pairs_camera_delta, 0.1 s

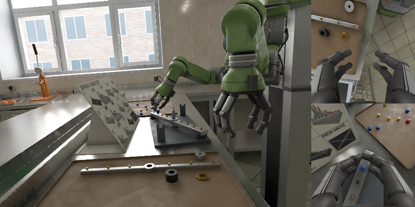R 3 11 1096, -42 74 53, 61 -20 77, 0, tips 18 -7 146, 18 6 146, -18 20 146, -18 -26 147. L 213 61 510, 7 98 20, 99 -10 14, 55, tips 19 36 146, 18 -35 146, -18 -36 146, -18 35 146. Base. Camera 327, -7 -98 -20

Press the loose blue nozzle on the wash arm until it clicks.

R: position x=+0 y=-8 z=-2 rotation rx=+0.1 ry=+0.1 rz=-0.1 thumb thumb_x=+0 thumb_y=+2 thumb_z=-1 index index_x=+0 index_y=-4 index_z=-2 middle middle_x=+0 middle_y=+0 middle_z=+0 ring ring_x=+0 ring_y=+0 ring_z=+0 | L: position x=+0 y=+0 z=+0 rotation rx=-0.1 ry=+0.0 rz=+0.0 grip=-1 thumb thumb_x=+0 thumb_y=-1 thumb_z=+0 index index_x=+0 index_y=+0 index_z=+0 middle middle_x=+0 middle_y=+0 middle_z=+0 ring ring_x=+0 ring_y=+0 ring_z=+0 | base forward=+0 left=+0 turn_left=+0.0
